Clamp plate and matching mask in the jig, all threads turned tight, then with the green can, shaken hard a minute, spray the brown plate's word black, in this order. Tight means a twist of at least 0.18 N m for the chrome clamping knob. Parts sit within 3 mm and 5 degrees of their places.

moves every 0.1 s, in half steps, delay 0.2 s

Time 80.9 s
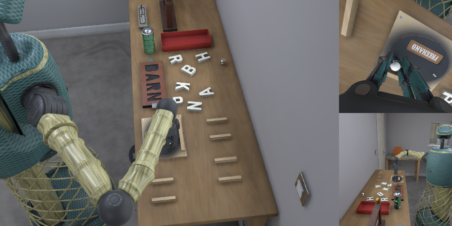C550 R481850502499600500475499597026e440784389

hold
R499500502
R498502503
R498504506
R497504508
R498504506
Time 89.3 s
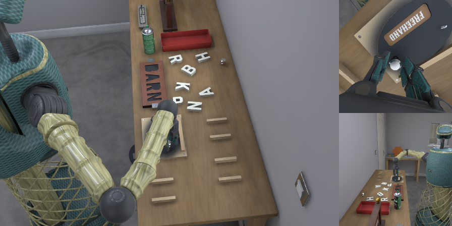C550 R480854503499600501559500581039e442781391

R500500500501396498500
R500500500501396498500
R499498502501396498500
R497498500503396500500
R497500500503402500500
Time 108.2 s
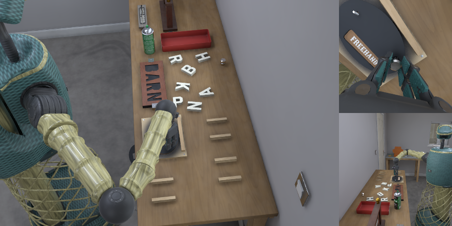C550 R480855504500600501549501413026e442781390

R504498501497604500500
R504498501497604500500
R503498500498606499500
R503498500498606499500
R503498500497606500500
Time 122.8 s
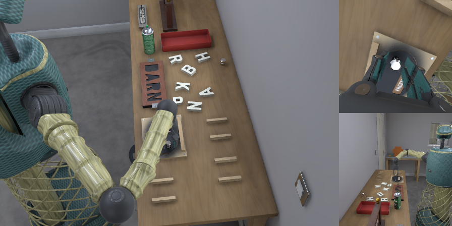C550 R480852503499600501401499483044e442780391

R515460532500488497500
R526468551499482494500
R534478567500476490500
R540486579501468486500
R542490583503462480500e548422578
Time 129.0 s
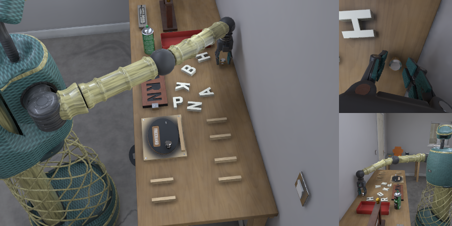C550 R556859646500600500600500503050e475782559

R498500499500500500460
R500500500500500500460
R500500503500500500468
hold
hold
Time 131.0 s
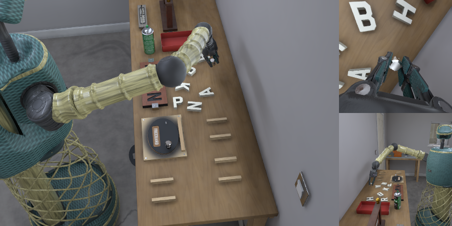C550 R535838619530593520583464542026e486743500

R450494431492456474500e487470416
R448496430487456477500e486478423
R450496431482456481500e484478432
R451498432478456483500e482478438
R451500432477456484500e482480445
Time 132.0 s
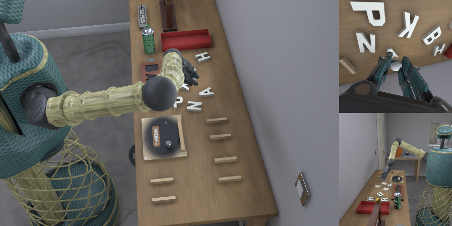C550 R508837582540588526510468594026e477730462

R453506433470460510500e481486462
R453508433471460515500e483494464
R453508433471460518500e485500463
R451510432473462522500e489506461
R448514430476464524500e491514460
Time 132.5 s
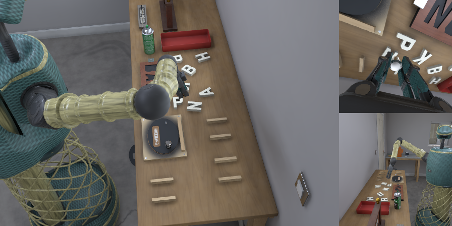C550 R495839564524596514474492596026e471727450

R448518427480466522500e489520456
R448524427484468521500e490526451
R453528433487472517500e492528455
R462530445490480513500e494528462
R474528462494488508500
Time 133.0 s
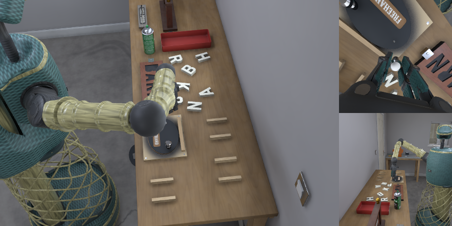C550 R481845545503600503446499584026e468733437

R483520479498492503500
R492510491
hold
hold
hold
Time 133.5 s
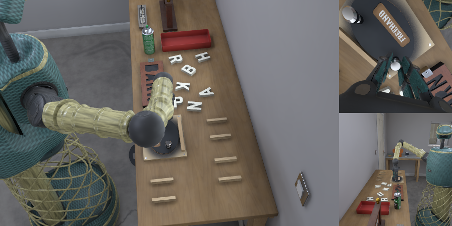C550 R477849539500600500440500580026e468737433

hold
R499500502
R499502502
R502506501
R502508501
R500508503
R500508503
R500508503
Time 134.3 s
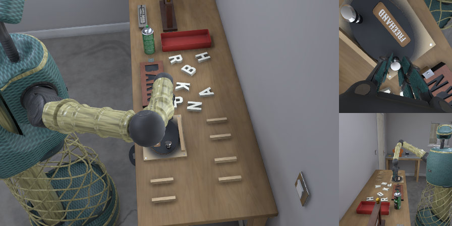C550 R477851539500600500440500580026e468737434

R499508502
R500510500
R500514500
R500500500
hold
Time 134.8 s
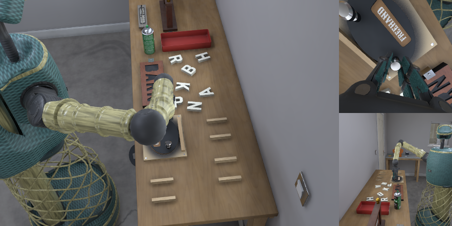C550 R477852540500600500440500580026e469737435

hold
hold
hold
hold
hold
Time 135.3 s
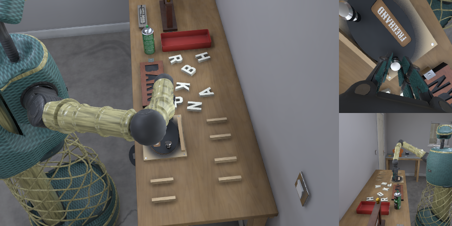C550 R477852540500600500440500580026e469737435

R500500500
R500504500
R499506502
R500506500
hold
R502500501
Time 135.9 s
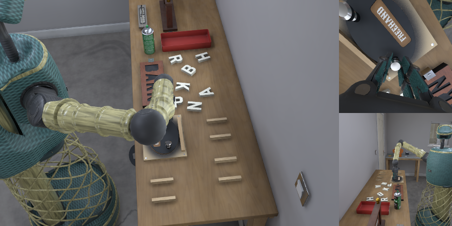C550 R477853540500600500440500580026e469737435

R502502501
R502504501
hold
R503502502
R503504502
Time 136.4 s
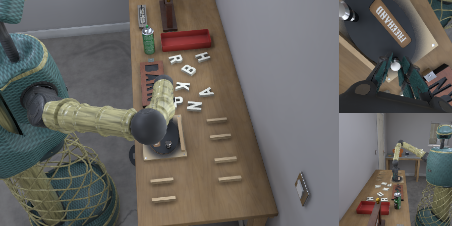C550 R477854540500600500440500580026e469737435

hold
hold
R502506501
hold
R500504500
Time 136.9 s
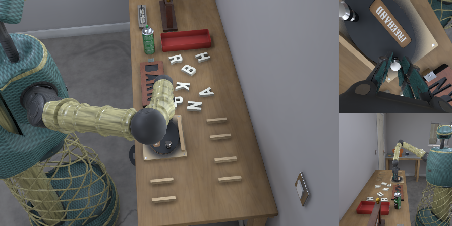C550 R477854540500600500440500580026e469737436

hold
hold
hold
R502506501
hold
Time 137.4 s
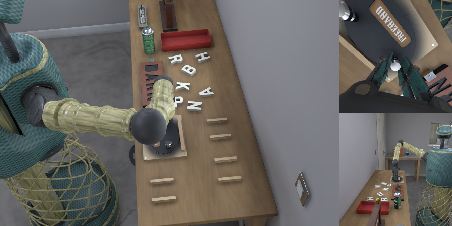C550 R477854540500600500440500580026e469737436

R501504498
R498504499
hold
R499506502
hold
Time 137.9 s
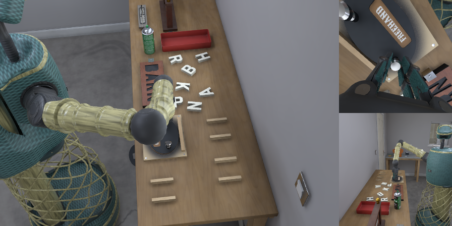C550 R477854540500600500440500580026e469737435

R500504503
hold
R500504503
R503506502
hold
R504504501
hold
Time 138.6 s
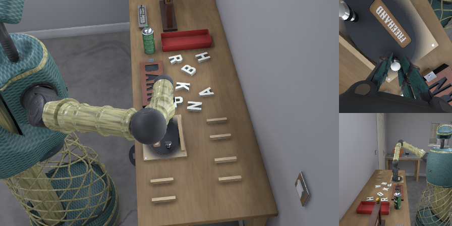C550 R477854540500600500440500580026e469737436

R506504499
R504504498
R504506498
R504506495
R502506497
R501504496
R500506497
R498506499
R496506502
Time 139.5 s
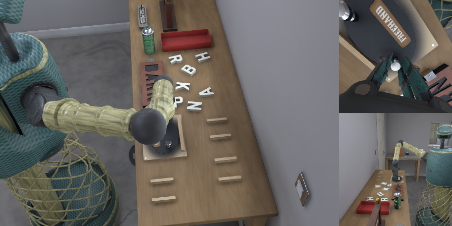C550 R477854540500600501440499580026e469737435

hold
R495506504
R496506502
R496504502
R495504504
R494504505
R494504508
R495504509
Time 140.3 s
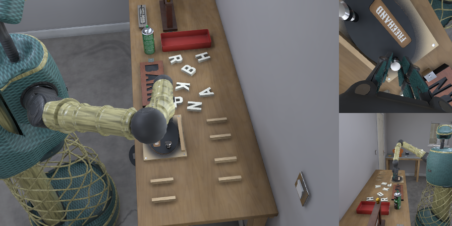C550 R477854540500600500440500580026e469736436

R499498502500500500500
hold
hold
hold
hold
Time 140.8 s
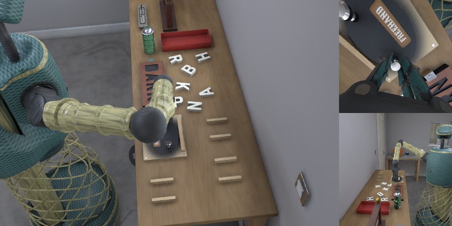C550 R477854540500600500440500580026e469736436

R498498503500542500500
R498498503500586500500e499492507
R498498503500604500500
R498498503500604500500e494456531
R498498503498604499500
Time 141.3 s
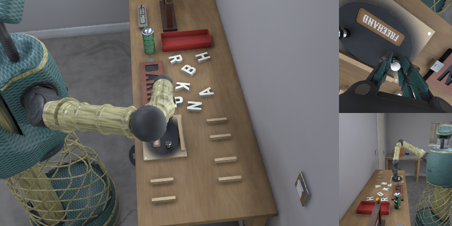C550 R477854540500600500486500599026e469734437

R498498503498604499500
R498498503498604499500e497480518
R499498502500606500500
R498498503500606500500e496482515
R499498504500604500500
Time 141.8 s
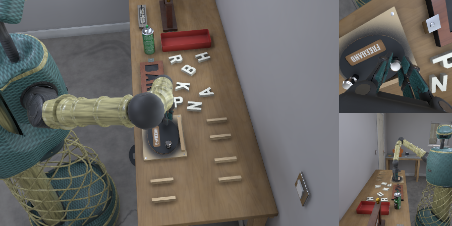C550 R477854539500600500574500567026e467725443

R499498504500604500500e495478519
R499498504500604500500
R499498504500604500500e496476522
R500498503500604500500
R500498503500604500500e493474525
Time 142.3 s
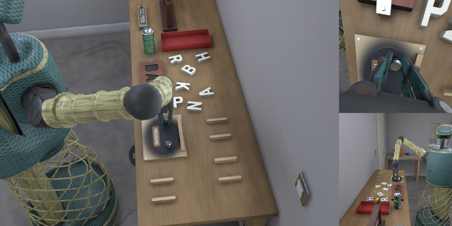C550 R476854539500600500597500477026e466719448

R500498503499604502500e492474527
R500498503499604502500e492472529
R500498503498606499500e491468534
R500498503498608499500
R500498503500608500500e486462545
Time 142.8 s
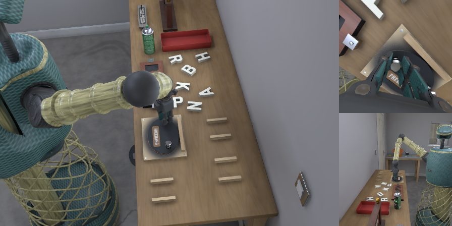C550 R476854540500600500535500406026e464712456

R500498503498610499500e483460548
R500498503498610499500
R500498503498610499500e481456561
R500498503498608499500
R500498503500596500500e478460564
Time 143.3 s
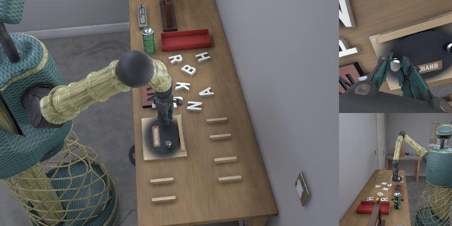C550 R476854540500600501438501421026e460701469

R500498503500554500500
R500498503498518499500
hold
hold
R499500502500500500500
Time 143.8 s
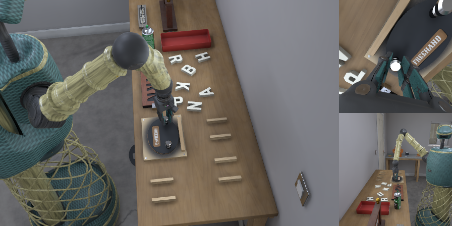C550 R476854540500600500410501457026e457695478

hold
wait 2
R499500502500498500513
hold
hold
R500500500500500500500
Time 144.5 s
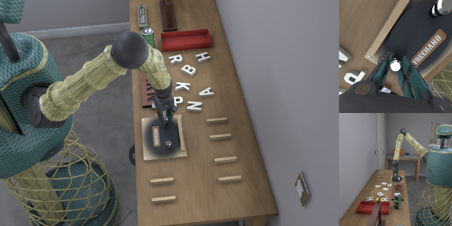C550 R476854540501600500410501456029e457695479

R500498500500492500500
R500498500500454500500e513520464
R500498500500416500500
R500500500500398500500e521544433
R500500500500396500500
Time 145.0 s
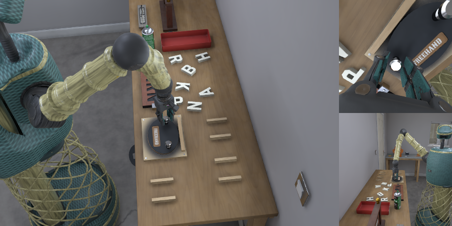C550 R476854540501600500422501437039e459699472

R499498502500394500500e518542443
R499498502500394500500e518540451
R498500499500396500500e515538458
R500502500500396500500e511536463
R499500502500394500500
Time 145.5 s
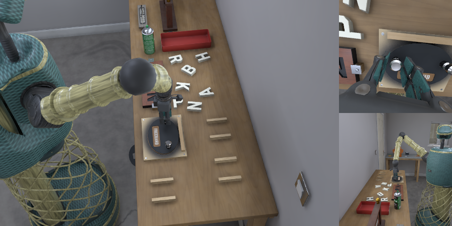C550 R476854540500600500510500400039e464710457

R499498502500394500500e509530469
R499498502500396500500e509530469
R498502499500396500500
R500500500501394498500e507526475
R499498502501394498500e507528475
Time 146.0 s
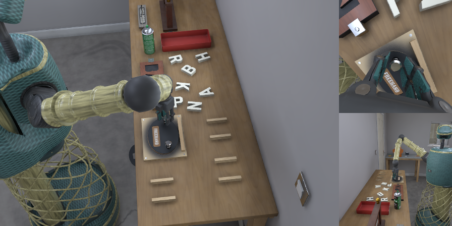C550 R476854540500600500588500453039e466718450

R499500502500394500500
R499500502500394500500e505524484
R499500502500396500500
R500500500500396500500e503522482
R500498500500396500500
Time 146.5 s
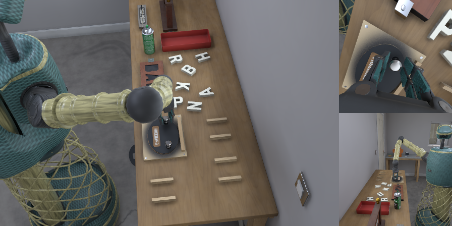C550 R477854540500600501587499549039e467724444

R499500502500398500500e504520485
R499500502500400500500
R498500499500400500500e504520488
R499498502501400498500
R499500502501400498500e503516487
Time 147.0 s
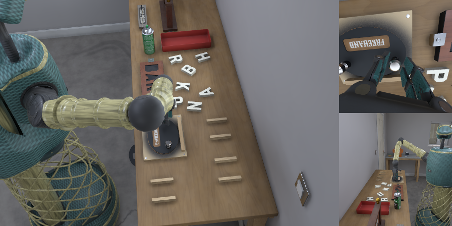C550 R477854540500600500510500599039e468729441

R499500502500400500500
R500500500500400500500e502514491
R500498500500426500500
R498500499500466500500
R499500502
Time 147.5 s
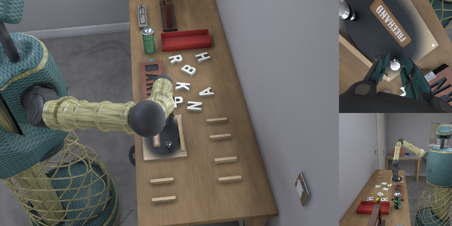C550 R477854540500600501427500569039e469733438

R499500502500500500461
hold
hold
hold
hold
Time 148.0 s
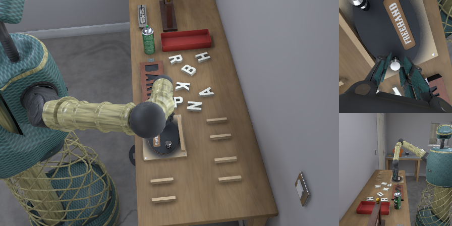C550 R477854540500600501422500562026e469733438

R499498502500528500500
R499498502500568500500e499494504
R499498502500594500500
R499498502500602500500e498488506
R499498502500602500500
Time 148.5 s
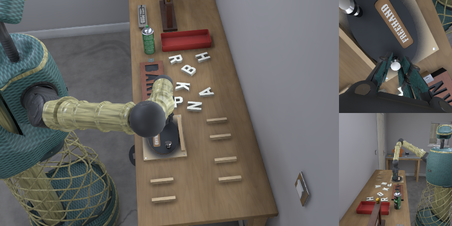C550 R477854540501600501447500585026e468731439

R499498502500602500500e497484508
R498498503500602500500
R498498503500602500500e497486510
R498498503500602500500
R498498503500604500500e497484513
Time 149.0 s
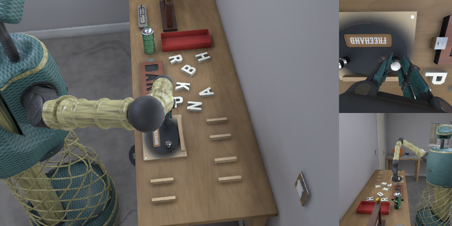C550 R477854539501600500539499592026e468727442

R498498503500604500500
R498498503502602501500e496480515
R499498504500602500500e497480518
R499498504500602500500
R499498504500602500500e495478519
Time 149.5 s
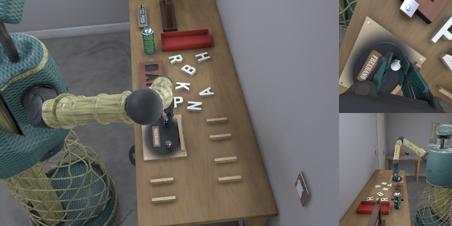C550 R477854539501600501598499521026e467722446

R499498504500602500500
R500498503500604500500e494474524
R500498503500606500500
R500498503500606500500e491472528
R500498503500606500500
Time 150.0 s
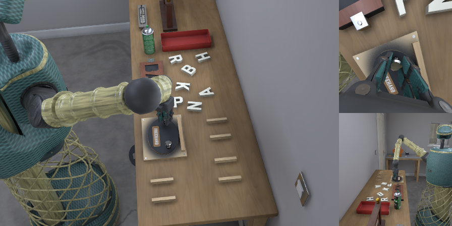C550 R476854539501600500573500431026e465715453

R500498503500608500500e489468534
R500498503500608500500
R500498503500608500500e487464543
R502498501500608500500
R502498501500606500500e482460552
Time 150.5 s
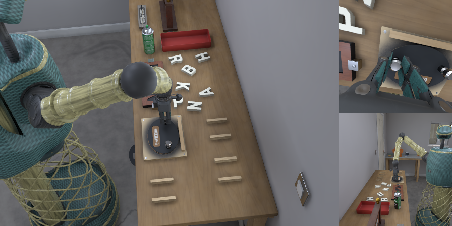C550 R476854540500600500481500402026e462706463

R502498501500608500500e480460558
R502498501498606499500e477458566
R502498501498572499500
hold
R500498500500506500500
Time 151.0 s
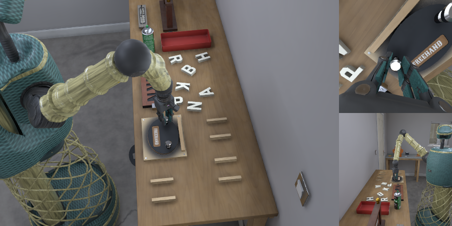C550 R476854540500600501408500460026e457696477

hold
R500498500500500500512
R500498500500498500500
R500498500
hold
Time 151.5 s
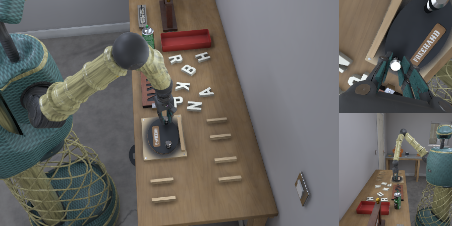C550 R476854540500600501406501466035e457696477

R499500502500496500500
R499500502500464500500
R500500500500422500500e519532449
R500500500500398500500e523542434
R501500498500392500500e521544438
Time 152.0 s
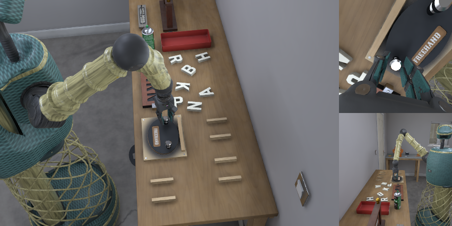C550 R476854540500600501414500449038e459699472

R499498502500392500500e517542445
R498498503500392500500e516540449
R497500500501394498500e514538455
R500500500501394498500e512534461
R500500500500394500500e511532466
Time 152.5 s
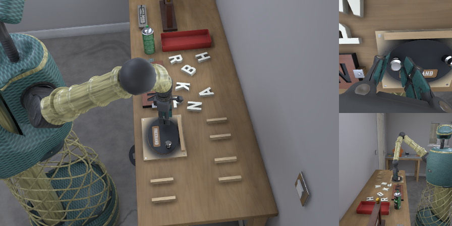C550 R476854540500600500498500400038e464710457

R500500500500396500500e509532469
R499500502500398500500e508530473
R499500502500398500500
R499500502501398498500e506526476
R500498500501398498500
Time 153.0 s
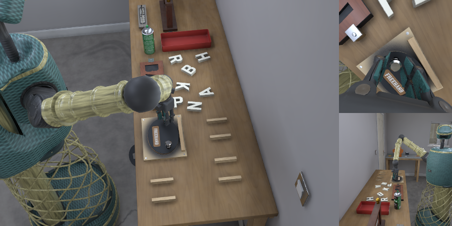C550 R476854540500600500582500442038e466718450

R498498499500398500500e504524478
R499500502500398500500
R499502502500398500500e506524482
R499500502501398498500
R500498500501398498500e503520482
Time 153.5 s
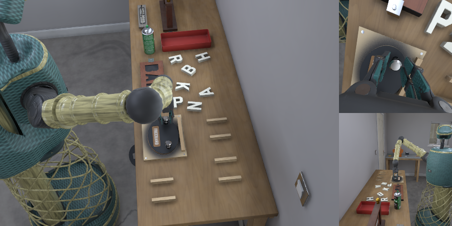C550 R477854540500600501594500534038e467724444

R499498502500398500500
R499500502500398500500e504518488
R500500500500398500500
R500500500500398500500e503518487
R499498502500398500500
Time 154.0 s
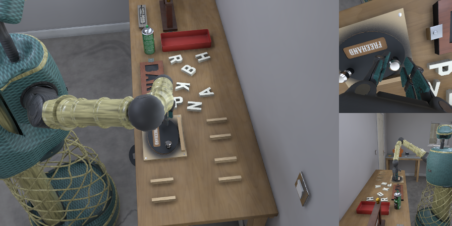C550 R476854540500600501526499596038e468729441

R499500502500396500500e503516490
R499500502501396498500
R498500499501402498500e502514491
R498498499500436500500
hold
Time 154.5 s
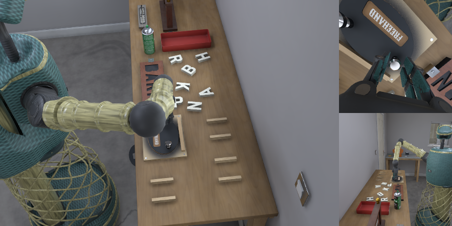C550 R477854540500600501436500577038e469733438

hold
R499500502500500500461
hold
hold
hold
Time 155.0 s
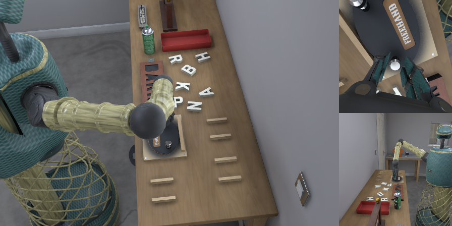C550 R476854540500600500422500563029e469733438

R499500502500506500500
R499500502500540500500e500498500
R499500502500578500500
R499500502500598500500e498488506
R499500502500602500500
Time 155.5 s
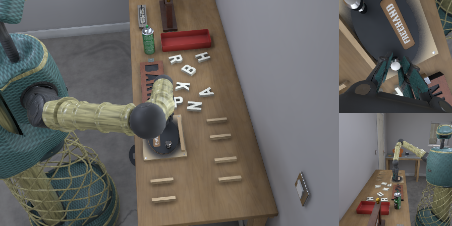C550 R477854540500600500436500577026e469732439

R499500502500602500500e498488509
R498500503500604500500
R498500503500604500500e497486510
R498498503499602502500
R498498503499602502500e499484512
